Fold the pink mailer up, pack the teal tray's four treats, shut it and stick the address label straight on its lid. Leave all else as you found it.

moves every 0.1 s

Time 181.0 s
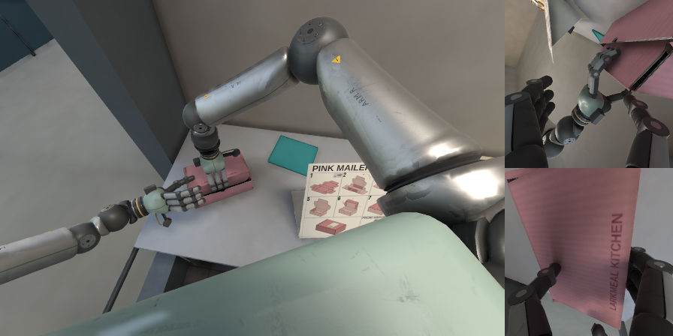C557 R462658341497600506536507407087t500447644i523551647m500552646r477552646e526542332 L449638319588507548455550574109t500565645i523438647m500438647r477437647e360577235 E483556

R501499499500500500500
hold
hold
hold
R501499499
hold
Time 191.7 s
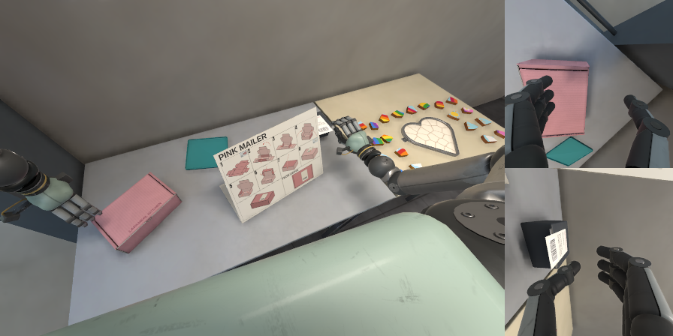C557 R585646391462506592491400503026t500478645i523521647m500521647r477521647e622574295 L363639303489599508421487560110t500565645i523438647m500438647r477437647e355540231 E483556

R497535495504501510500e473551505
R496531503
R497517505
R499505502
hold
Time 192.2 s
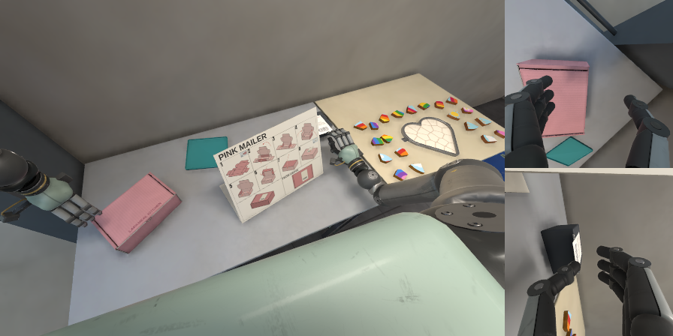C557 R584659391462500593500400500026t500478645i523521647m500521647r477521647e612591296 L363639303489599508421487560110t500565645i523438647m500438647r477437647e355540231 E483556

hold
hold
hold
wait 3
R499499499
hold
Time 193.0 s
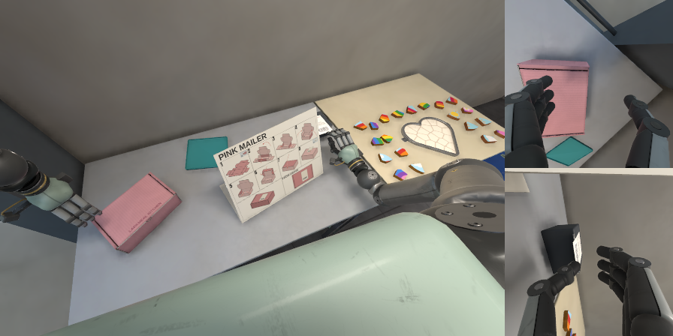C557 R584659391463500593500400500026t500478645i523521647m500521647r477521647e613591297 L363639303489599508421487560110t500565645i523438647m500438647r477437647e355540231 E483556

hold
hold
R500506508
R501514517
R499515519
R498511517
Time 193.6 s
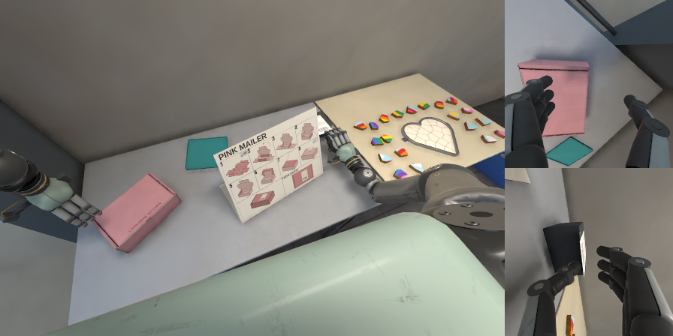C557 R584663397462500593500400500026t500478645i523521647m500521647r477521647e606598298 L363639303489599508421487560110t500565645i523438647m500438647r477437647e355540231 E483556

R497505514
R496501512
R496499511
R496499510
R497499506
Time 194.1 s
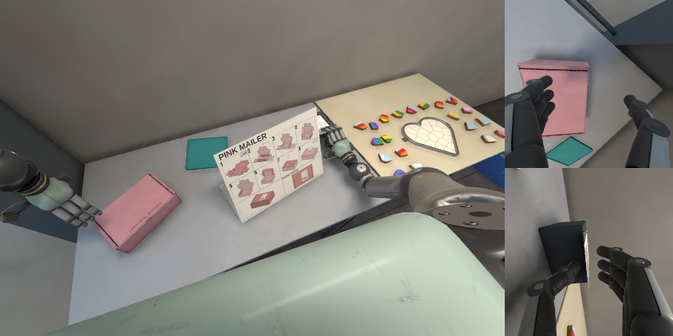C557 R582665404462500593500400500026t500478645i523521647m500521647r477521647e600603299 L363639303489599508421487560110t500565645i523438647m500438647r477437647e355540231 E483556

hold
hold
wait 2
Rt500502500i500498500m500498500r500498500
Rt500505500i500495500m500494500r500494500
Ri500495500
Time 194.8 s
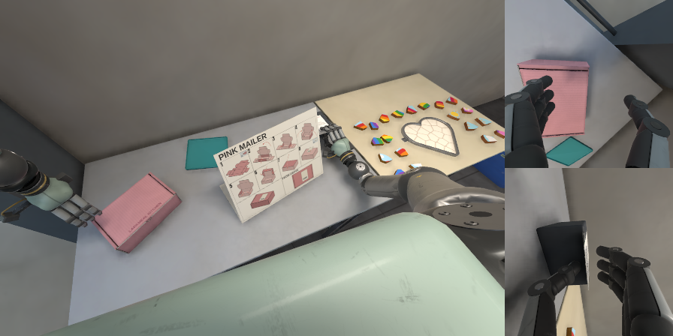C557 R582665405463500593500400500024t500478645i523520647m500520647r477520647e600603299 L363639303489599508421487560110t500565645i523438647m500438647r477437647e355540231 E483556

Rt500505500i500495500m500494500r500494500
Rt500505500i500494500m500494500r500494500
Rt500505500i500494500m500494500r500494500
Rt500505500i500494500m500494500r500494500
Rt500505500i500494500m500494500r500494500
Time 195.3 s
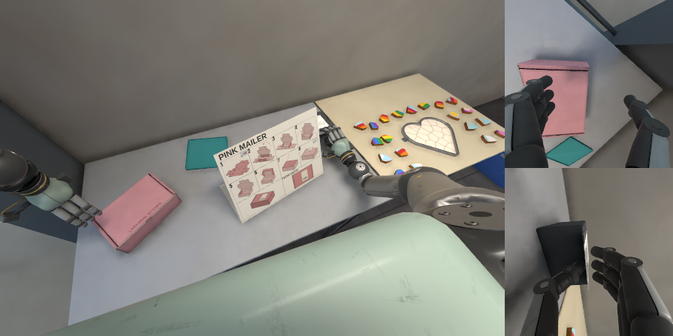C557 R582665405463500593500400500007t500486645i523511647m500511647r477511647e600603299 L363639303489599508421487560110t500565645i523438647m500438647r477437647e355540231 E483556

Rt500505500i500494500m500494500r500494500
Rt500505500i500495500
Rt500505500
Rt500502499i500498499m500498499r500498499
Rt500506497i500496498m500495498r500496498
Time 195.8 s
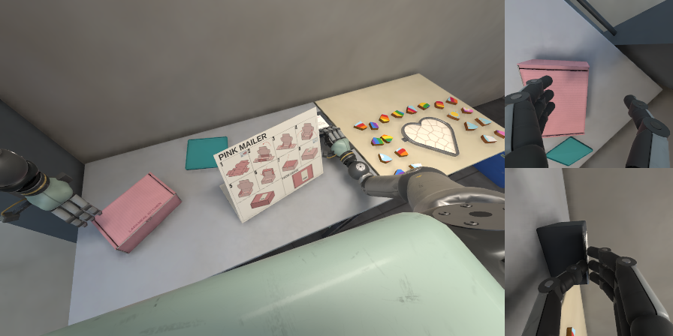C557 R582665405463500593500400500000t500490646i523506647m500506647r477506647e600603299 L363639303489599508421487560110t500565645i523438647m500438647r477437647e355540231 E483556

Rt500511494i500494496m500493496r500493496
Rt500512494i500493497m500493497
Rt500512494m500493497r500493497
R501497496
R502494493
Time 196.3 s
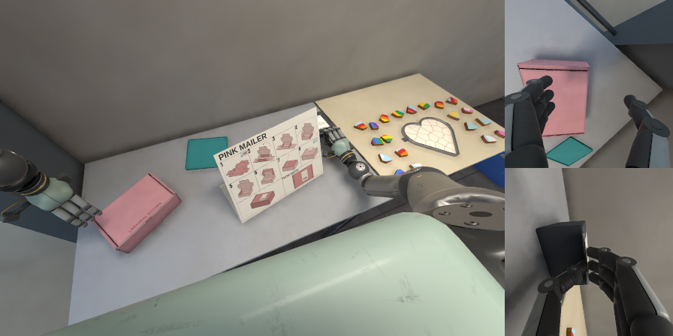C557 R582664404463500593500400500000t500492644i523504646m500505647r477504646e600602299 L363639303489599508421487560110t500565645i523438647m500438647r477437647e355540231 E483556

R503491489m500492497 L500499498
R504488489
R504482490m500490496r500496499
R503476491r500499500e519473502
R503469492t500508496r500498499e522467501
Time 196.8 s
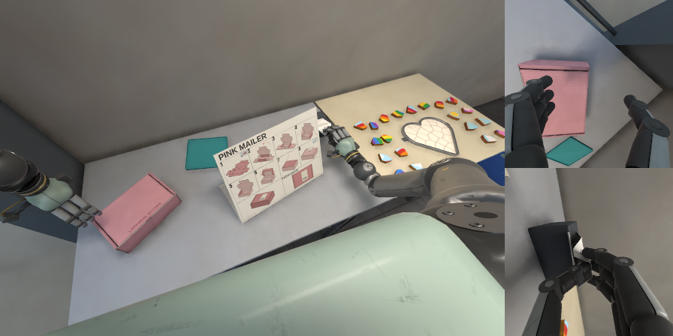C557 R583658400463500593500400500000t500494643i523499644m500506647r477499644e610591299 L363639303489599508421487560110t500565645i523438647m500438647r477437647e355540231 E483556

R502464493499500500500e525462497
R500458499496500499500 L499500498
R497452507493499497500
R493450515489499496500
R488451520485499495500
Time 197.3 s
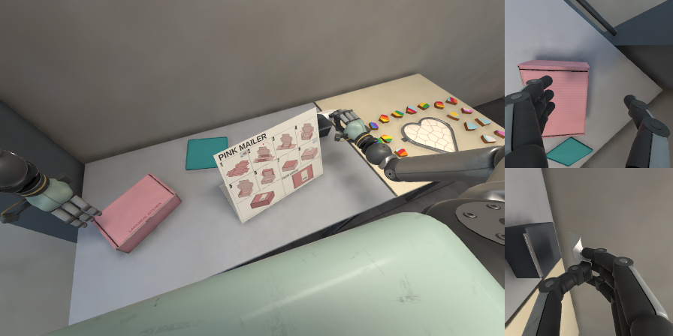C557 R583635402464511592496401510000t500494644i523499644m500506648r477498644e625567294 L362639303489599508421487560110t500565645i523438647m500438647r477437647e355540231 E483556

R481451522484499494500m500488494
R475456519484498493500
R465465514485497494500
R456474509488497495500 L500499499
R449485504491497495500
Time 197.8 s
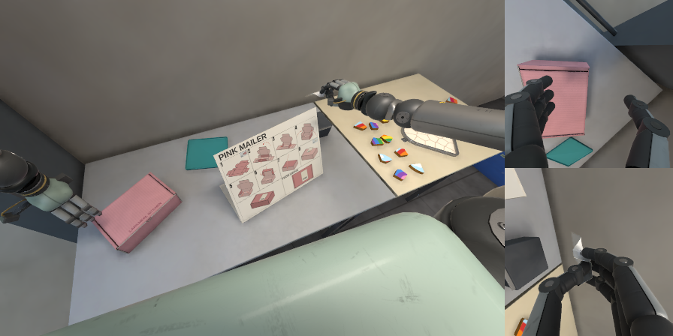C557 R567614412463538585485408535000t500494643i523499644m500506647r477498644e629555290 L362639303489599508421487560110t500565645i523438647m500438647r477437647e355540231 E483556

R446492499493496496500 L499499498
R445496497494496497500e483499528
R445497496495496498500e480497530
R446497496495496498500
R446497496495497497500 L500499499500499500500
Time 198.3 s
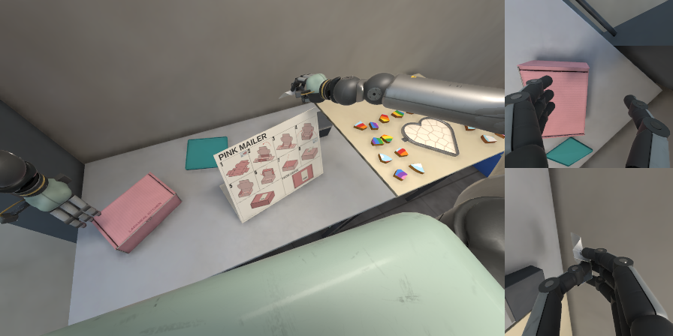C557 R537612411459549577477413543000t500494643i523499644m500506647r477498644e620554304 L362639303489599508421487560110t500565645i523438647m500438647r477437647e355540230 E483556

R446497495496497497500
R445497494496496498500e470496531
R447498492496496499500
R448497490497496499500 L500499498
R448498486498496499500
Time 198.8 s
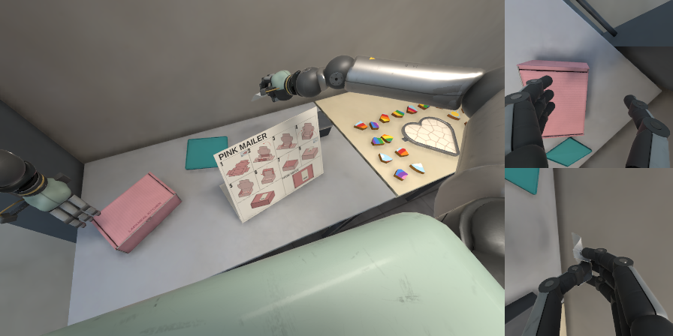C557 R510611408457555571471417547000t500494643i523499644m500506647r477498644e605552318 L362638303489599508420487559110t500565645i523438647m500438647r477437647e355540230 E483556

R449499484498496499500e467500522
R449499481499496499500e468499521
R450499480499496500500e466500518
R451500476500495500500t500507497i500499500m500487494e468501516
R452500475501495501500e469502514
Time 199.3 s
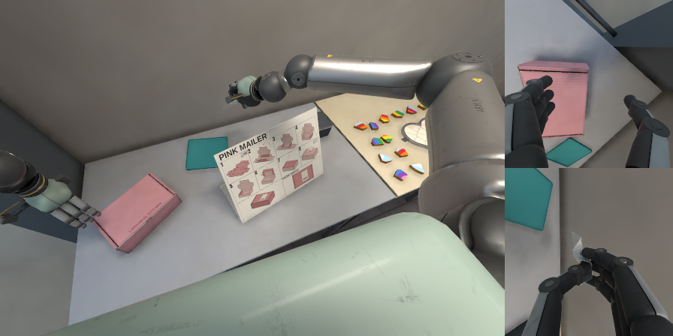C557 R480611397452558566466418546000t500494644i523499644m500506647r477498644e588553328 L362639302489599508420487559110t500565645i523438647m500438647r477437647e355540230 E483556

R454500472501496501500e468505512 L501499498
R455501470501496502500e469505511
R456501468502496502500e468506509
R457500468502496502500e468507508 L500498499
R458500468502495502500e469507507
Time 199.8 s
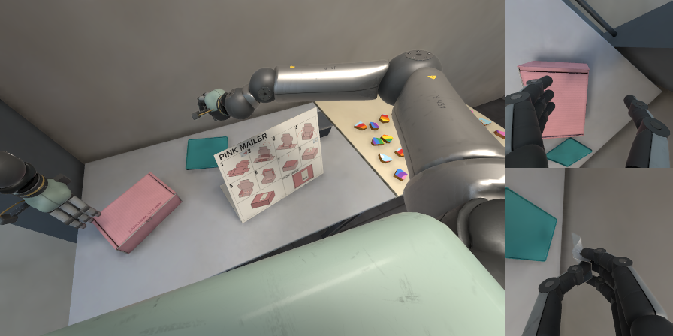C557 R455612381445555563465416542000t500493644i523498644m500506647r477498644e572555334 L362639302489599508421487559110t500565645i523438647m500438647r477437647e355540230 E483556

R458502467503495502500e466507505
R459502467503496503500e466508504
R459502465503496503500e465508503
R461505463503496503500e466511501
R464508461504496504500e467511499 L501499499
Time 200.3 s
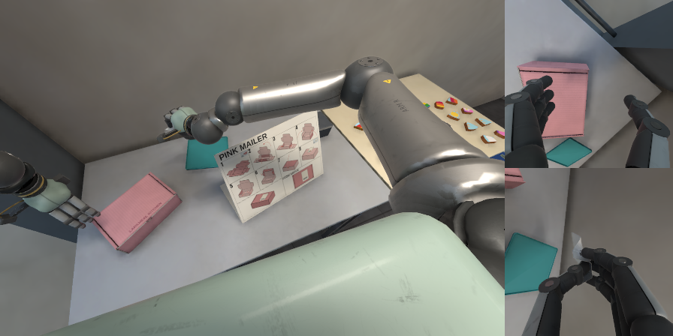C557 R432614362438549561466413534000t500493644i523498644m500506647r477498644e554560336 L362639302489599508420487559110t500565645i523438647m500438647r477437647e355540230 E483556

R468511460505496505500e469510498
R471513458505495506500e468505497
R474516455505495507500e463498496
R478519453506496507500e454494493
R483522452507497508500e444489487
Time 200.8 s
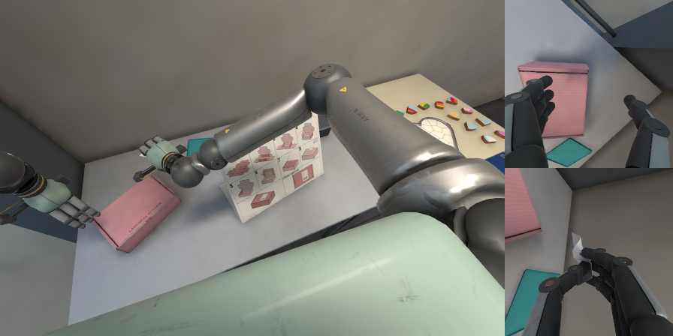C557 R416622338428536560473407523000t500493644i523498644m500506647r477498644e533561333 L362639302489599508420487559110t500565645i523438647m500438647r477437647e355540230 E483556

R487523455507497508500e436486480
R491521461506498507500 L501499498
R494517469505498506500t500507497m500486493
R495515472504498506500e461512475 L501498499501499501500
R494515474503498505500e483543482
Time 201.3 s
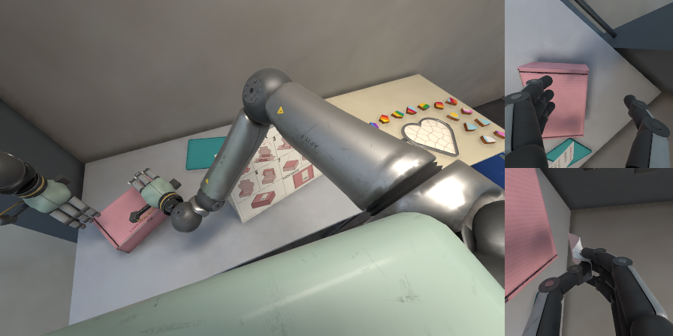C556 R410633319422520559484402512000t500493644i523498644m500506647r477498644e504558321 L362639302489599508420486559110t500565645i523438647m500438647r477437647e356540230 E483556

R494518477503499504500e498563484 L502499500500500500500
R494519480503500504500e502561482 L502499500
R491520482502499503500e503552481
R488524485501499502500e507547481
R492519491e507533486
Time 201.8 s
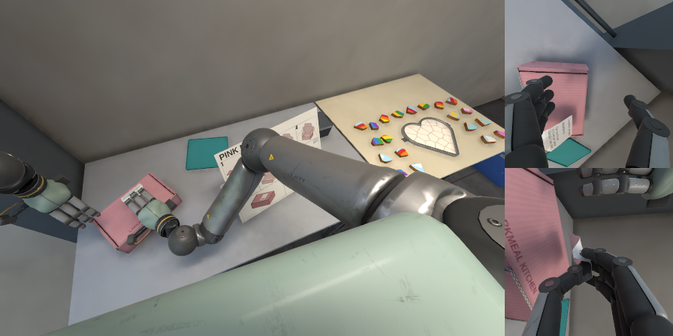C557 R405644309420514559489401509000t500493644i523498644m500506647r477498644e504587311 L362639302489599508420486559110t500565645i523438647m500438647r477437647e355540230 E483556

R498508497
hold
R502499500500500500500
hold
hold
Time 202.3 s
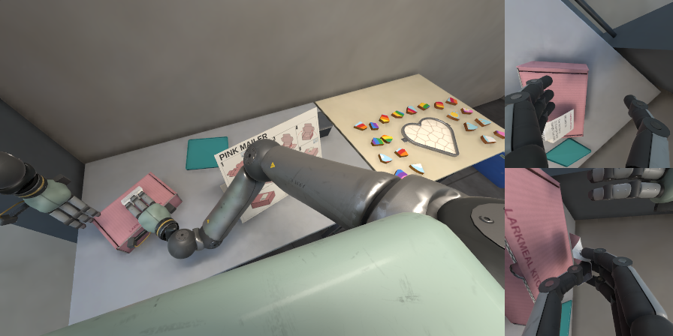C557 R404646308420514559489401508000t500493644i523498644m500506647r477498644e505590310 L362639302489599508420486559110t500565645i523438647m500438647r477437647e355540230 E483556

hold
hold
L501498499
R502498499
L501498499
R502499499
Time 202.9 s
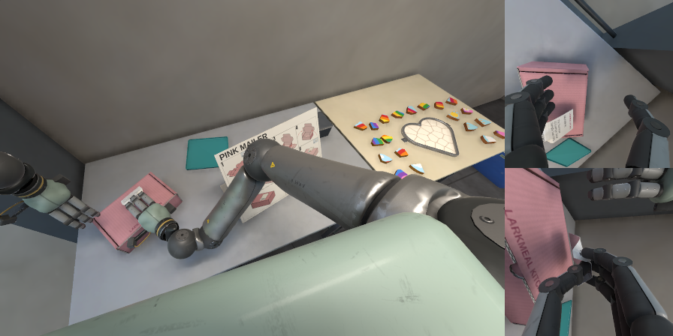C557 R404646308420514559489401508000t500493644i523498644m500506647r477498644e505590310 L362639302489599508420486559110t500565645i523438647m500438647r477437647e355540230 E483556

hold
hold
R500504502498501498500e509508502 L508503518
R498509505497502496500e516514502 L515507538
R499512506496501495500e516515501 L519509547
R501512504497500496500e513513499 L519509547
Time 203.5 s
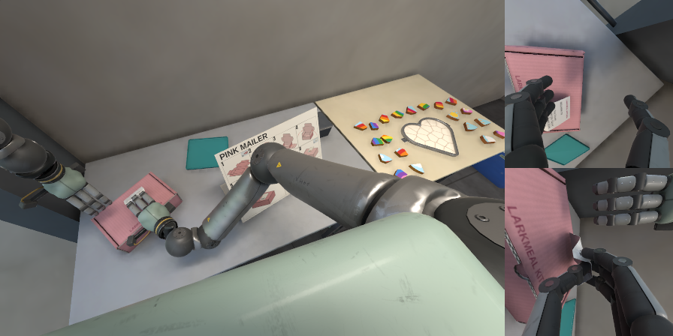C556 R403650310422520560484402512000t500493644i523498644m500506647r477498644e510595311 L366642315489599508420486559110t500565645i523438647m500438647r477437647e359540244 E483556

R501511500498500497500e509512497 L518508545
R500509497499500498500m500485492e507511496 L516509540
R501505498499500499500 L512516523
Rt500506498 L506523506
L503524498
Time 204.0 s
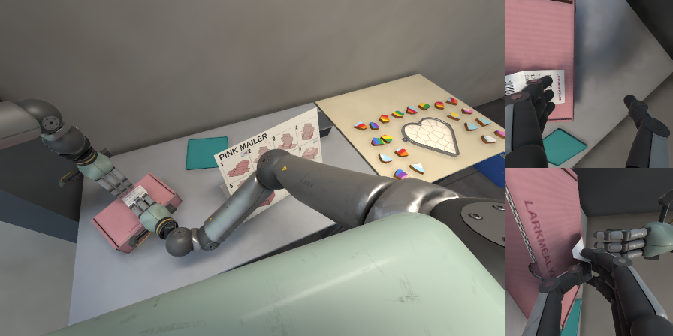C557 R403654309423524559481403515000t500493644i523498644m500506647r477498644e513599309 L373650331489599508420487559110t500565645i523438647m500438647r477437647e367544261 E483556

L502521497
L502515498
L502511498
L502509499
L501510499
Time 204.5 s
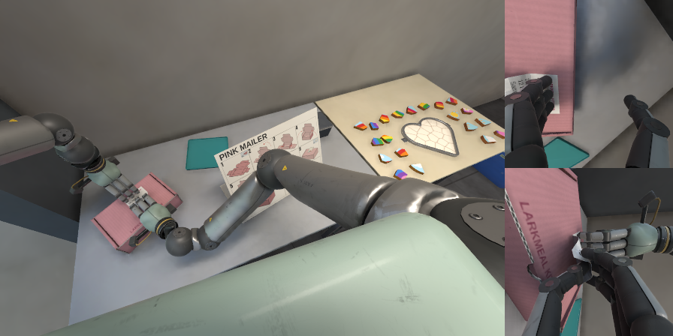C557 R403654310423524559481403515000t500493644i523498644m500506647r477498644e513599309 L373658331489599508420487559111t500565645i523437647m500437647r477436647e368549263 E483556

L501510499m500501500r500501500
Lr500502500
hold
L501508498
Rt500506498m500489495 L501508498
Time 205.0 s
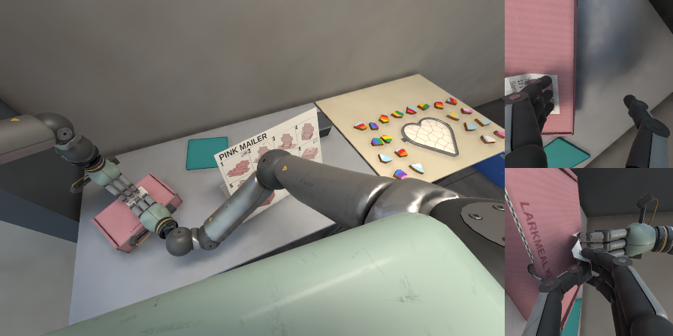C556 R402654310423524559481403515000t500492645i523498644m500506647r477498644e513599310 L373659331492599506420490559110t500565645i523437646m500437646r477436646e368549264 E483556

Rt500502499m500496498 L501512498
Rt500499500m500501500 L501516498r500502501
R501499499498500498500i500501500r500501500 L501516498r500503501
R501499499497500496500t500499500i500502500m500501500r500502500 L501516498m500502501
R500498500496500494500t500499500
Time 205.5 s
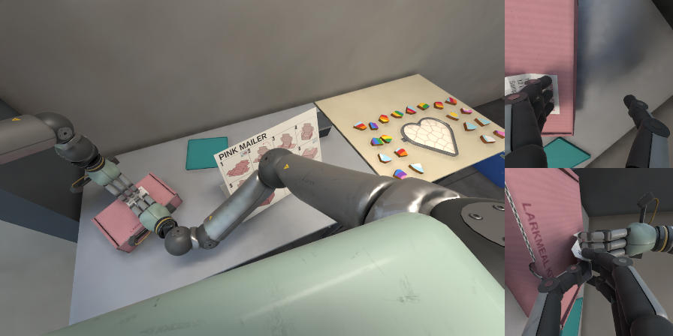C556 R402654310424528559478404517000t500491645i523499644m500507647r477498643e513599311 L373659332493600505420492560110t500565645i523437646m500437646r477436646e369550265 E483556

R501497500496500495500t500497499i500504500m500503499r500504500
R503498498497500497500t500492499i500510501m500506499r500510501 Lr500503502
R506499496t500488500i500515502m500509500r500515503 Lr500504502
R507500495t500486499i500515502m500510500r500516503
R507500495t500489498i500511501r500512502
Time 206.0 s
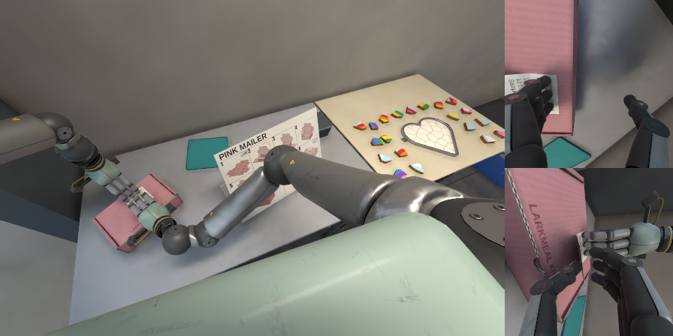C556 R404654309426534557473406521015t500481645i523510645m500514647r477509645e517598313 L373659332494600505420492560111t500565645i523436646m500436646r477435646e369550265 E483556

Lm500503502
Lm500504502r500507502
R502499499t500502499i500502501 Li500503502m500505502r500508502
Rt500504499r500501500 Li500504502m500506502r500509502
Rt500506499 Lm500507502r500510502
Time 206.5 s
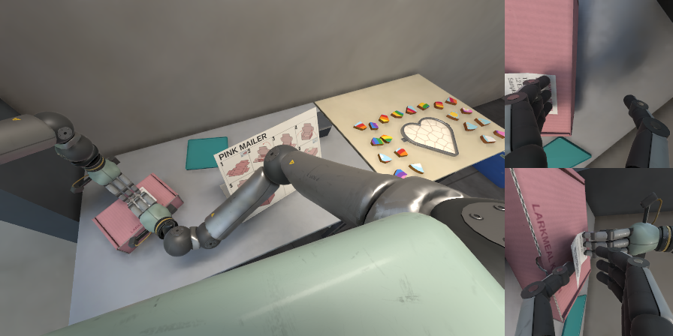C556 R405654308425534557473406521031t500471644i523519647m500519646r477519647e516598313 L373659332495600505420493560113t500565645i523435646m500434646r477433646e369550265 E483556

Rt500506500 Li500505502
Rt500507500 Lm500508502r500511502
Rt500507500 Li500505502
L498516498r500511502
Rt500505499 L498517498i500505502m500508502r500511502
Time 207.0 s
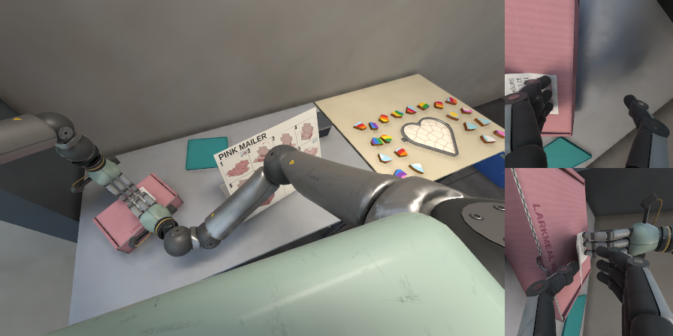C556 R405654308425534557473406521025t500477645i523519647m500519646r477519647e516598313 L373659332494600505420493560112t500565645i523436646m500435646r477435646e369550265 E483556

L498519498r500512502
Rt500504499 Lm500508503r500512503
L498519498i500505503m500509503r500512503
Lr500512503
hold
